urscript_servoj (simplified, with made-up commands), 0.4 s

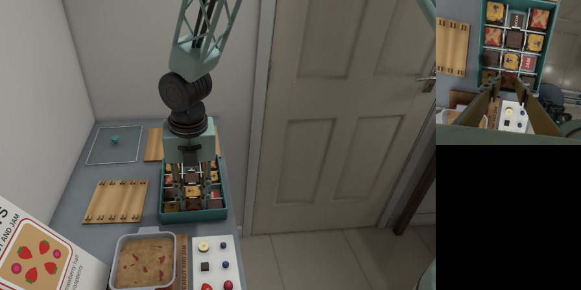R joints 38 39 120 0 22 51, 548 -402 61, 0 0 -100, -100 -2 0, 42. Torso joints 171. Camera 534 184 677, -7 -80 -59, -100 9 0
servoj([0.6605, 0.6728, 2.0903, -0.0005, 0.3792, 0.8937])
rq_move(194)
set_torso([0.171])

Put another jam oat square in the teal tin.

servoj([0.6606, 0.6865, 2.0925, -0.0005, 0.3630, 0.8937])
rq_move(197)
